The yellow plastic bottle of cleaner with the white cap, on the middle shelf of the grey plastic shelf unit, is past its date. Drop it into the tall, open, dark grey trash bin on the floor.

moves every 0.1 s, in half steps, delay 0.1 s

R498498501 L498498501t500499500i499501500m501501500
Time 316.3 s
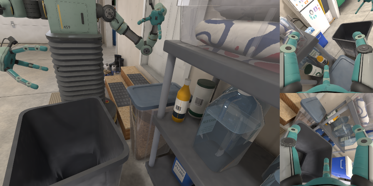C530 R408555380590533527539462416142t500418647i571541647m429541647e301511404 L521513465479529407403501522142t500582647i571459647m429459647e519562540

L509512496504500499500t500495500i496503500m504503500
L524534486511498498500i496503500m504503500
L544562475518496498500t500495500i496502500m504502500
L559582467522496497500t500496500i497501500m503501500
L571596461524496496500t500497501i494503502m506503502e497498514
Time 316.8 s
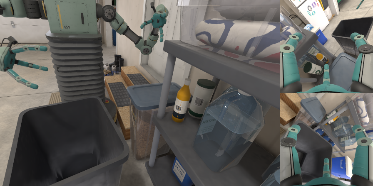C530 R408555380590533527539462416142t500418647i571541647m429541647e301511404 L526520462480534408402500521136t500576647i566462647m434462647e518562542

L574602459524494496500t500487503i482510504m518511504
L575604458521494495500t500499501i496502501m504502501
L574606459521494495500t500491501i487507501m513507501
L575606458518494495500t500506498i509495497m491494497
L573604457517494496500t500505498e507500478
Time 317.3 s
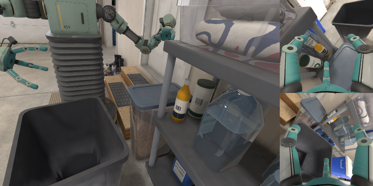C530 R408555380590533527539462416142t500418647i571541647m429541647e301511404 L541541454484549414402500519111t500567649i553469649m447469649e518561544

L573604455515492497500e506506467
L569604453512490497500e505510458
L568604446512488497500e502512450
L563604443511486498500e499516442
L554596441511484498500e497516439
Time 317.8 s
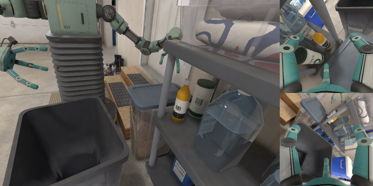C530 R408555380590533527539462416142t500418647i571541647m429541647e301511404 L556563444489557419401500513131t500574647i563463647m437463647e519562538

L545586445509484499500e498514443
L531560457506488498500e499506460
L517534476
hold
L500500500
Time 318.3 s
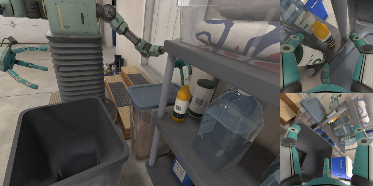C530 R408555380590533527539462416142t500418647i571541647m429541647e301511404 L564578434496561421400500505131t500574647i563463647m437463647e519564529

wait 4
L497496502
L497494502
hold
hold
hold
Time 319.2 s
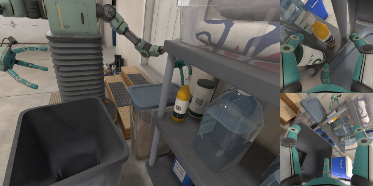C530 R408555380590533527539462416142t500418647i571541647m429541647e301511404 L564578434496561421400500505131t500574647i563463647m437463647e519564529

L501500497
L506512481503498501500
L516528460504496499500
L525544437507492500500e513488440
L529554422506490498500
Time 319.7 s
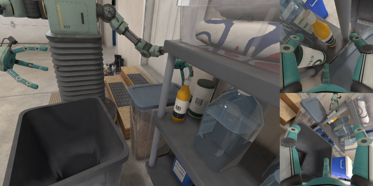C530 R408555380590533527539462416142t500418647i571541647m429541647e301511404 L565580431497562422400500504131t500574647i563463647m437463647e520563526

L526558417503490498500
L516556421499490498500e494502424
L505550429494490499500e488508436
L497540439493490500500t500496500i497502500m503502500e483512446
L494530448493492500500t500492501i492505502m508505502e481512450
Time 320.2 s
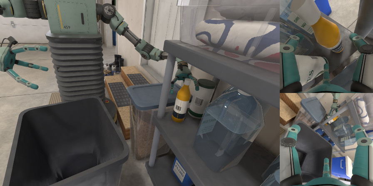C530 R408555380590533527539462416142t500418647i571541647m429541647e301511404 L570592415502563422400500497131t500574647i563463647m437463647e520563512

L494520456t500497500i498501500m502501500e481508455
L495512472497496499500t500493501i491505501m508505501
L497504485t500486501i481511501m519511501
Lt500499500i498501500m502502500
R499498503 Lt500503499i503498499m497499499
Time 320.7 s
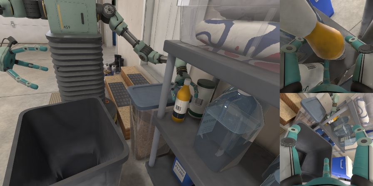C530 R408555380590533527539462416142t500418647i571541647m429541647e301511404 L569596408505561421400500494107t500563648i552470648m447469648e517564505

Lt500498499i500500498m499500498
Lt500491499i494503498m506503498
Lt500487499i492504499m508504499
Lt500488500i490506500m510505500
Lt500503500i490506500m510506500
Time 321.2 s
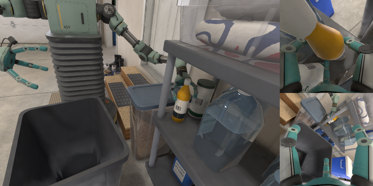C530 R408555380590533527539462416142t500418647i571541647m429541647e301511404 L569596407505561421400500494092t500555647i546473647m454473647e517564504

L499498503t500506500i490506500m510506500
Li490506500m510506500
Lt500494499i496502499m504502499
Lt500481499i485509496m515509496
Lt500495500i497502500m503502500
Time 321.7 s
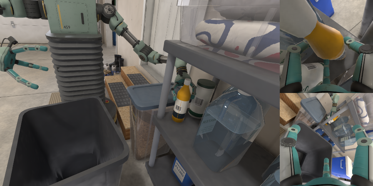C530 R408555380590533527539462416142t500418647i571541647m429541647e301511404 L569596407505561421400500494073t500556646i533481646m466480646e517564505

Lt500491500i489508497m510506498
Lt500478497i476516490m523515491
Lt500465493i464522480m535521481
Li468522482m532522482
Lt500464492i474522483m524523484
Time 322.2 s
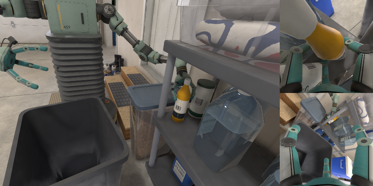C530 R408555380590533527539462416142t500418647i571541647m429541647e301511404 L569596408505561421400500494059t500555646i522481645m480480644e517564505

Lt500466493i480524486m513525489
L498490501m512526489
L497480502i481525486m511526489
L497472507
L496464512i484525487m511526489
L499462520i487524488m512525489
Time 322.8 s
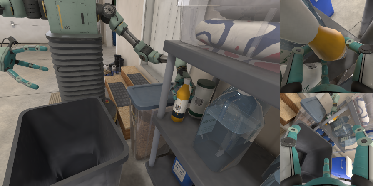C530 R408555380590533527539462416142t500418647i571541647m429541647e301511404 L569595408505561421400500494056t500557646i518482644m481482643e517564505

L497464524498500501500
L496472519i489525488m511525489
hold
Li490525489m509526490
L499492503
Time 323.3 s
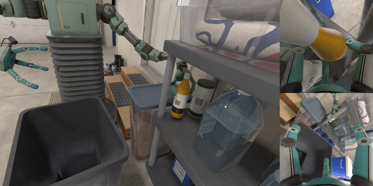C530 R408555380590533527539462416142t500418647i571541647m429541647e301511404 L569590411505561421400500494056t500557646i518483644m481483644e519563509

Lt500463493i492526490m508526490
hold
L498484511500502500500i494526490m507526490
L495468525501504497500
L487446548500506493500i495526490m506526490
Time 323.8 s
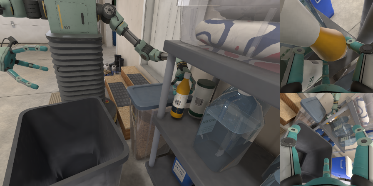C530 R408555380590533527539462416142t500418647i571541647m429541647e301511404 L569589411505561421400500494056t500558646i518484644m480484644e519563510

L476426567502510492500e515488572
L459414582503514491500
L440410585503516493500
L419416580505518497500
L399424569504520499500e505480579
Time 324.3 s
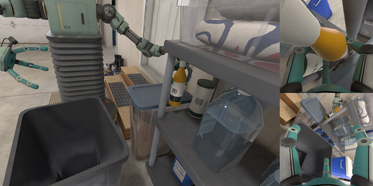C530 R408555381590533527539462416142t500418647i571541647m429541647e301511404 L564576424503562421400506501056t500559646i518485644m480485644e522560525

L384436553504520502500
L372446537503522505500i496525491m506525491
L364456518505522507500
L362464500503522508500e499500498
L362470483503522508500e499508477
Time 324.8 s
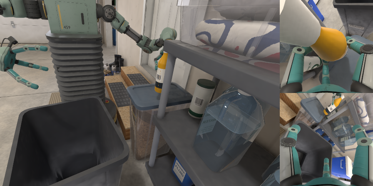C530 R408555380590533527539462416142t500418647i571541647m429541647e301511404 L541564434493564423401506514056t500559646i518485644m480485644e523557538

L364474467501520509500e498514455
L368478452501520509500e500514437
L373482442498520508500e497516422
L377486434498520508500e494520410
L380490427496518508500e485522401
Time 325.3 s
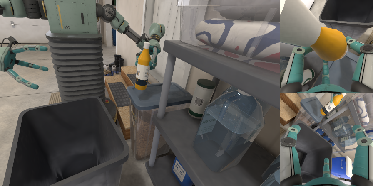C530 R408555380590533527539462416142t500418647i571541647m429541647e301511404 L514560427479564426404501528056t500559646i518485644m480485644e522560530

L382494423497518507500e478524394
L384496419496518508500e470526389
L386500415496516508500e463526390
L388506414497516509500e454528391
L391512415498514508500e448526395
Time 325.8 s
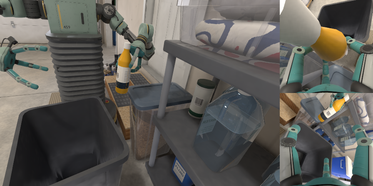C530 R408555380590533527539462416142t500418647i571541647m429541647e301511404 L489560411467562429408497540056t500559646i518485644m480485644e518565509

L392520417497514507500e439528401
L393530418497514507500e433528410
L396542419496514505500e427530419
L402554421498512504500e424530428
L409566424498510501500e422530439
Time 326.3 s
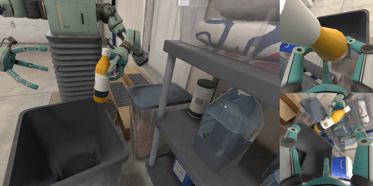C530 R408555380590533527539462416142t500418647i571541647m429541647e301511404 L467565393457559432413494549056t500559646i519485644m480485644e506570490

L417580428500510500500e423530448
L426594434501510497500e423528458
L433604441499508496500
L441612449500506493500
L446616452499506491500
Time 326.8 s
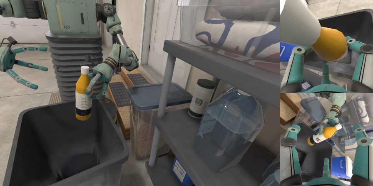C530 R408555380590533527539462416142t500418647i571541647m429541647e301511404 L450582378453559435417495555056t500559646i519485644m480485644e490576480

L453614457500504490500t500462493i497525492e449512475
L461604464e456506474
L469586473500502493500e463504477
L479558483
L490532492
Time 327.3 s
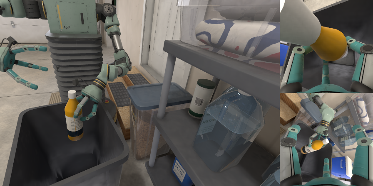C530 R408555380590533527539462416142t500418647i571541647m429541647e301511404 L440605369454562436419500558056t500560646i519485644m480485644e479579475

hold
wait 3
L499494503
L499496503t500471497i495517494m507517494
L499496503500500500500t500490500i498505499m502505499
Lt500501500i501500500m499500500
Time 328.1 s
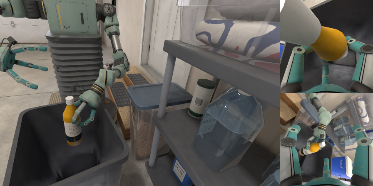C530 R408555380590533527539462416142t500418647i571541647m429541647e301511404 L438610368455563436419501558056t500560646i519485644m480485644e477580475

Lt500502500i502500500m498499500
Lt500503500i504500500m497499500
Lt500504500i504498500m497499500
Lt500506501i518491502m483491502
Lt500502501i523489502m478490502
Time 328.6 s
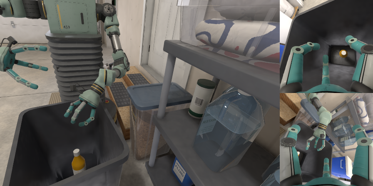C530 R408555380590533527539462416142t500418647i571541647m429541647e301511404 L438609368455563436419501558065t500564646i523483644m476483644e477580474

L501500502t500497501i521491502m481491502
Lt500493500m489495500
L502494503t500496500i508497500m493497500
L507476510t500507500i512494500m488494500
L512452518i512493500m487494500
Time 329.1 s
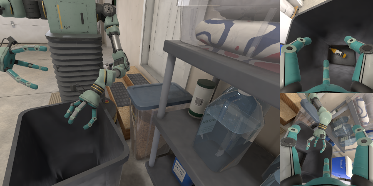C530 R408555380590533527539462416142t500418647i571541647m429541647e301511404 L438609368455563436419501558097t500562646i547473647m454473646e477580474

L520420530t500505500
L526396538t500499500e553478507
L528384541e558472504
L527388542i501500500e554470502
L522408536m500499500e547470497
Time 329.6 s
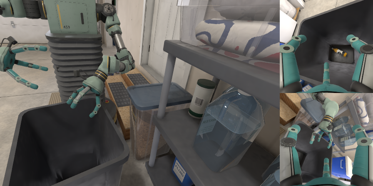C530 R408555380590533527539462416142t500418647i571541647m429541647e301511404 L442594373455563436419501558117t500567647i557467647m442467646e485577476

L516430528e534476496
L511458516
hold
hold
hold
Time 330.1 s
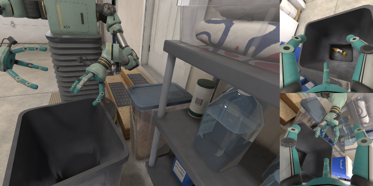C530 R408555380590533527539462416142t500418647i571541647m429541647e301511404 L445581378455563436419501558117t500567647i558467647m442466646e492573476

hold
hold
hold
L502498503
hold
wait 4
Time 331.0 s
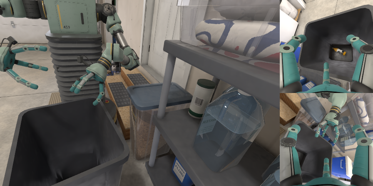C530 R408555380590533527539462416142t500418647i571541647m429541647e301511404 L446581378455563436419501558117t500567647i558467647m442466646e493572476

hold
hold
hold
hold
hold
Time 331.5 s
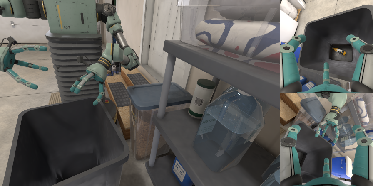C530 R408555380590533527539462416142t500418647i571541647m429541647e301511404 L446581378455563436419501558117t500567647i558467647m442466646e493572476

done
